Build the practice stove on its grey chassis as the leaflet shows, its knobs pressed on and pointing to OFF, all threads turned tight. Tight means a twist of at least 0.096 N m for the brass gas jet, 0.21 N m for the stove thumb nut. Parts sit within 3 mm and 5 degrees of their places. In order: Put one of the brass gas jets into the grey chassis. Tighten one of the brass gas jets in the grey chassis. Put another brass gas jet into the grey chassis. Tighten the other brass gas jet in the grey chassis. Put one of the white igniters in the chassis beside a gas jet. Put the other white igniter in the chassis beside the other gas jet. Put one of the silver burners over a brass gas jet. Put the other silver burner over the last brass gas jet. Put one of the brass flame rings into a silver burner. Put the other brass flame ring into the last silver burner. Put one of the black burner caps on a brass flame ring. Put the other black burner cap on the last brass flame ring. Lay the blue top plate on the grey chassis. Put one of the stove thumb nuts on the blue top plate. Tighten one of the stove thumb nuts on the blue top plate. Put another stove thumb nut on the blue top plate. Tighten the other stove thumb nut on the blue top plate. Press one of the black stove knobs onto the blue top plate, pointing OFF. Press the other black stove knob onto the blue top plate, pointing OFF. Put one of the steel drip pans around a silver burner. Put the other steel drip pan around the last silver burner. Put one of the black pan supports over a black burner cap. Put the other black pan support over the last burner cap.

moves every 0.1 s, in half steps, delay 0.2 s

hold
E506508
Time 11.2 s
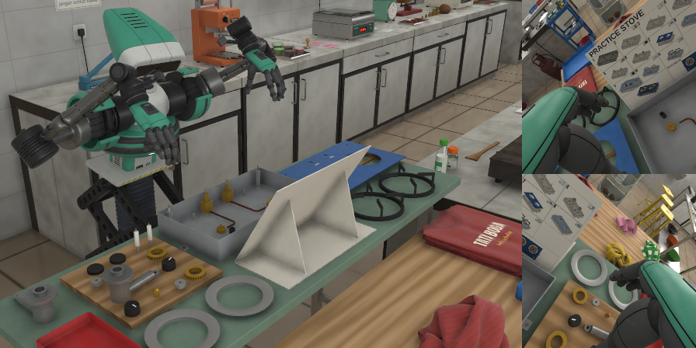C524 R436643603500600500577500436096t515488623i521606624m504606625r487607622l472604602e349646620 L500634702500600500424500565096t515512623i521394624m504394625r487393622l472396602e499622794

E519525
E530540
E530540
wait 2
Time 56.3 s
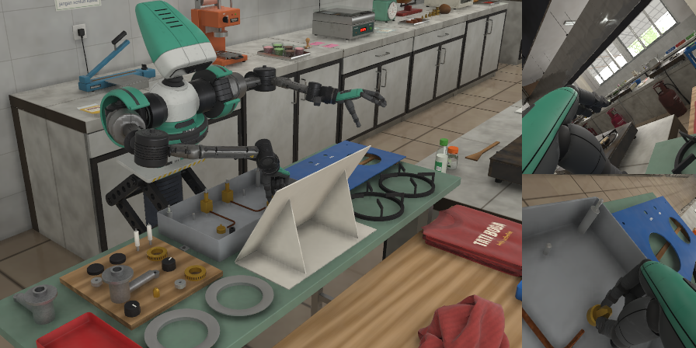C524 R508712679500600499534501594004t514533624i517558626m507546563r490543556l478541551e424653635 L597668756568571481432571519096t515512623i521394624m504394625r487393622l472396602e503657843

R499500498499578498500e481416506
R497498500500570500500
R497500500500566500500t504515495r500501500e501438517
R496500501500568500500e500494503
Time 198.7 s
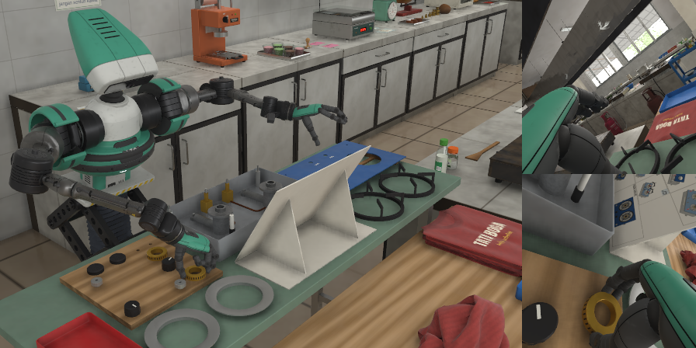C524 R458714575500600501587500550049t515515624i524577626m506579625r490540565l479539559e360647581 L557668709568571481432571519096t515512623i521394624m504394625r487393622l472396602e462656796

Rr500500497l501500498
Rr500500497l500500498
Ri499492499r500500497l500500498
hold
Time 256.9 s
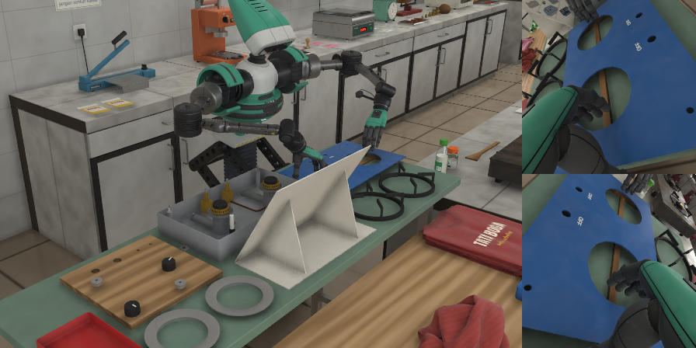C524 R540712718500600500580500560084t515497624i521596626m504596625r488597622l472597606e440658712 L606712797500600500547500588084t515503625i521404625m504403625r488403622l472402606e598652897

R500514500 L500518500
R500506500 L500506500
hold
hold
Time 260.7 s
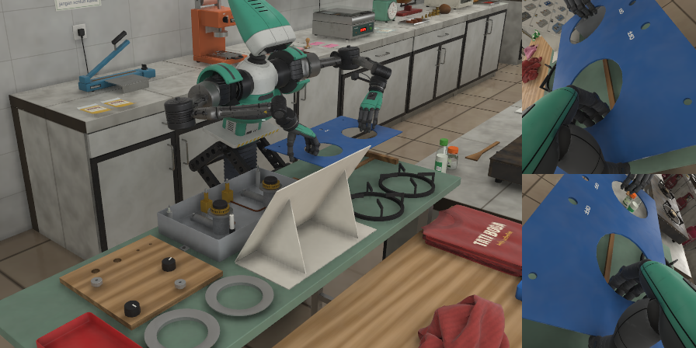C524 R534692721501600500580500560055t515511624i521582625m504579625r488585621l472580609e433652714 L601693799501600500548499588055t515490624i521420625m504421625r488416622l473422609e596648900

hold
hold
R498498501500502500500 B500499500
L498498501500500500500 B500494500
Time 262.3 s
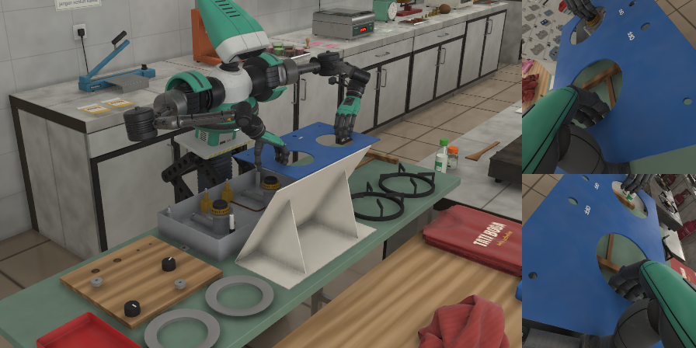C524 R506689692501600500581500559055t515511624i521582625m504580625r488585621l473580609e407652685 L575690769500600500549500587055t515490624i521420625m504421625r488416622l473422609e571647870

B500434499
B500434498
B500434498
B500436499
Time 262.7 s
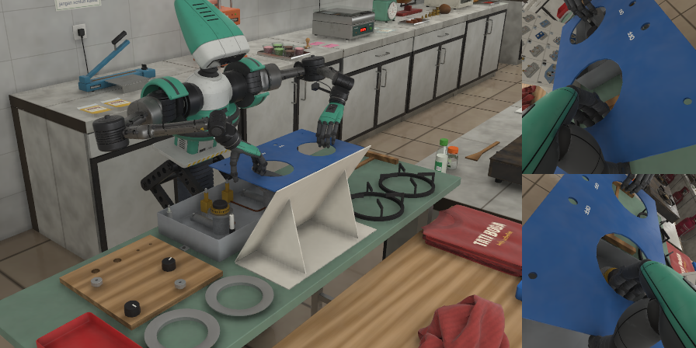C524 R488689671501600500581500559055t515511624i521582625m504580625r488585621l473580609e388652665 L557690748500600500550500587055t515490624i521420625m504421625r488416622l473422609e553647849

B500439499
B500443499
B500446499
B500451499
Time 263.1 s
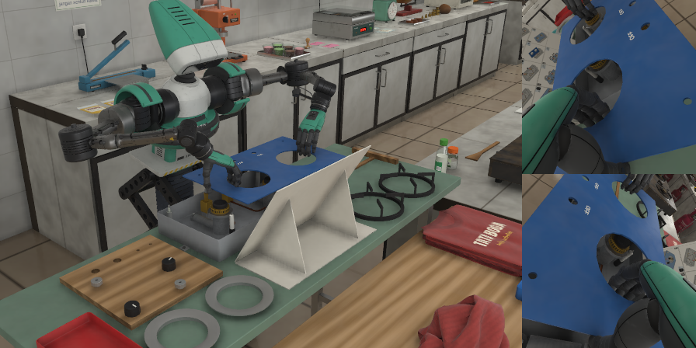C524 R468689648501600500581499558055t515511624i521582625m504580625r488585621l473580609e370652645 L537690725500600500550499587055t515490624i521420625m504421625r488416622l473422609e536647828

B500456499
B500462499
B500468500
B500475500
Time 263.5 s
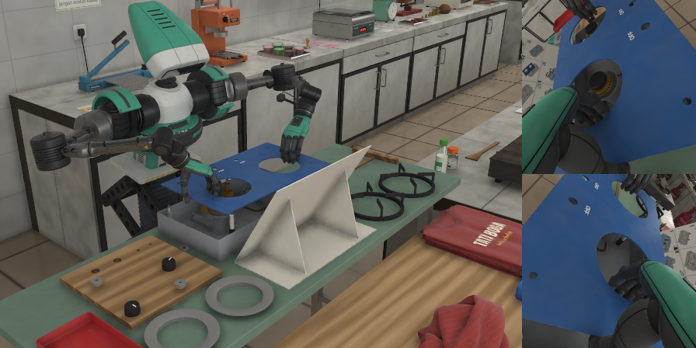C524 R454689633501600500581499558055t515511624i521582625m504580625r488585621l473580609e356652629 L523690709501600500550499586055t515490624i521420625m504421625r488416622l473422609e522647812

B500481500
B500488499
hold
hold
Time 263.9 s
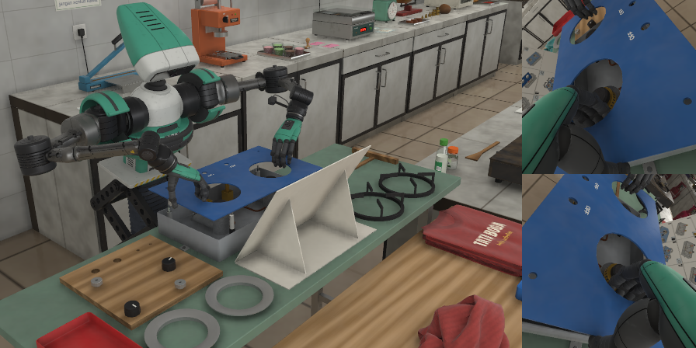C524 R447689625501600500581499558055t515511624i521582625m504580625r488585621l473580609e348652621 L517690702500600500550499586055t515490624i521420625m504421625r488416622l473422609e514647804

hold
hold
hold
R499498499500500500500
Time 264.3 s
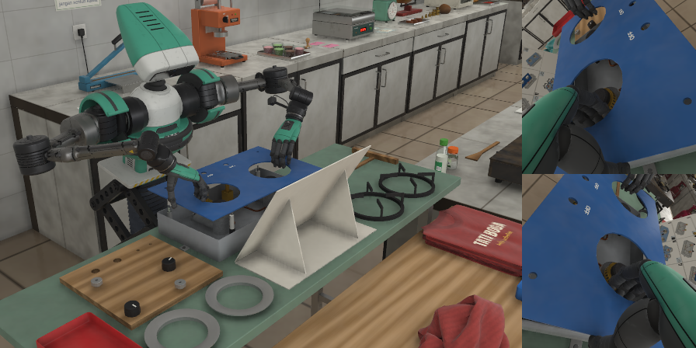C524 R447689626501600500581500558055t515511624i521582625m504580625r488585621l473580609e347652620 L517690702500600500550500586055t515490624i521420625m504421625r488416622l473422609e514647803

R504504496499498499500 L500506500499498499500
R512510492499498499500 L503516497499496499500
R512516489499498499500 L503520497
R509518492 L500520497499498499500
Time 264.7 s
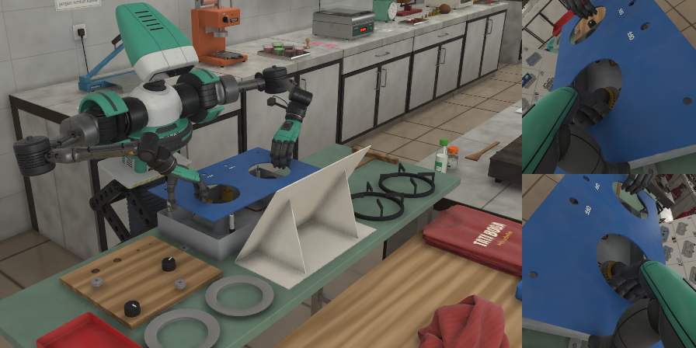C524 R448690625501600499581499559055t515511624i521582625m504580625r488585621l472580609e348652620 L517691701501600500550500587055t515490624i521420625m504421625r488416622l473422609e513647803

R504522496 L500520500499498499500
R500522500 L499520501
R499522501 L499520501
R499520501 L500518500
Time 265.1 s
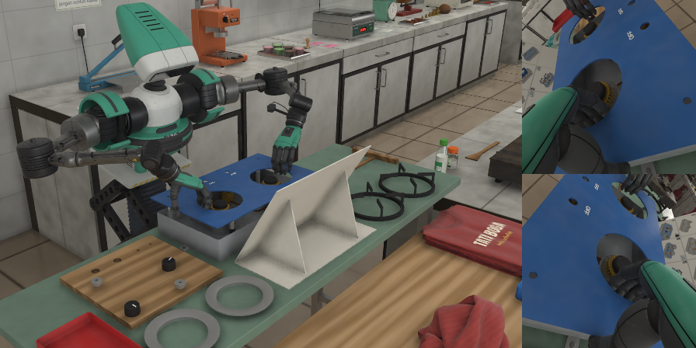C524 R450695623502600499580499560055t515511624i521582625m504580625r488585621l473580609e349653619 L517696701502600499549500587055t515490624i521420625m504421625r487416622l473422609e513649803

R499512501 L499510499
hold
hold
hold
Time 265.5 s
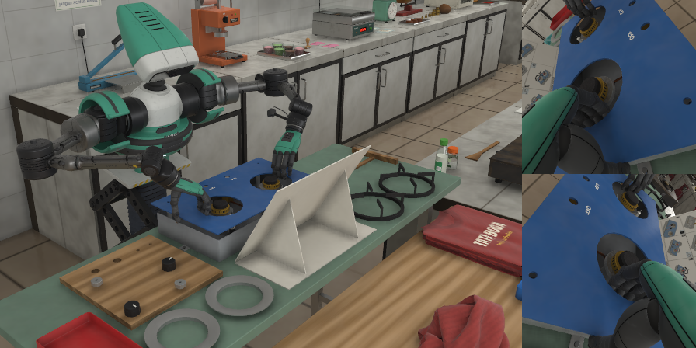C524 R449699623502600499580499560055t515511624i521582625m504580625r488585621l472580609e349654619 L517700701501600499549500587055t515490624i521420625m504421625r487416622l473422609e514650803

R501500501499500499500 L497498503499498499500
R503504500 L498500504499496499500
R503504500 L498500504
R501502501 L500500503
R499500501 L499500501
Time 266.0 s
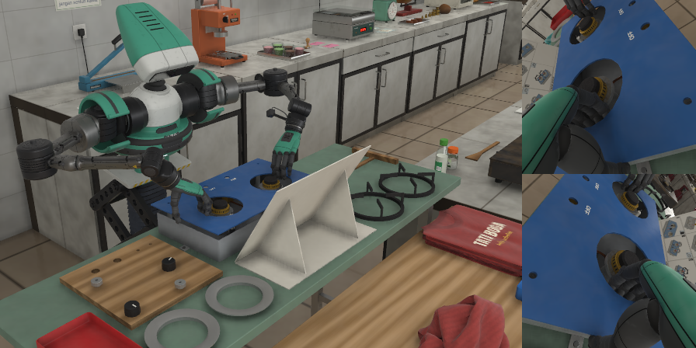C524 R450699623502600499580499560055t515511624i521582625m504580625r488585621l473580609e349655619 L517700701502600499548500588055t515490624i521420625m504421625r487416622l473422609e513650804

R496500501 L496500501
R496500498 L496500498
R499502499 L500502497
R503502500 L503502500
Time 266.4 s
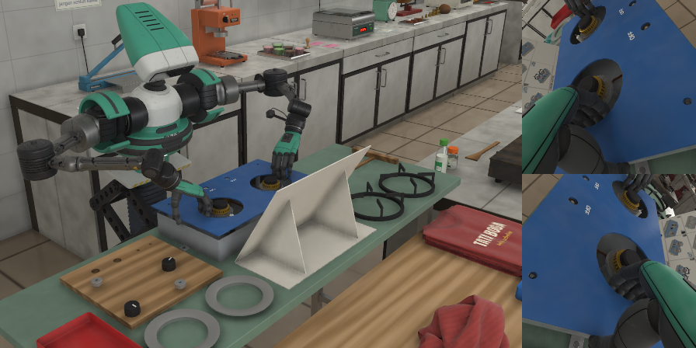C524 R450700623502600499580499560055t515511624i521582625m504580625r488585621l473580609e349655619 L517701701502600499548500588055t515490624i521420625m504421625r487416622l473422609e513650804

hold
R500500503t502515499i501494500r499497500 L500500503
R499500501
hold
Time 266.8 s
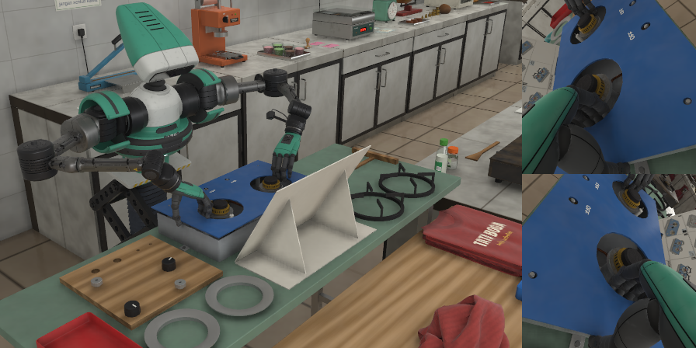C524 R450701623502600499580499560055t515511624i521582625m504580625r488585621l473580609e349655619 L517702701502600499548500588055t515490624i521420625m504421625r487416622l473422609e513650804

L497498500
Rt502516499i500492500m500496499
L499496501
Rt503517498
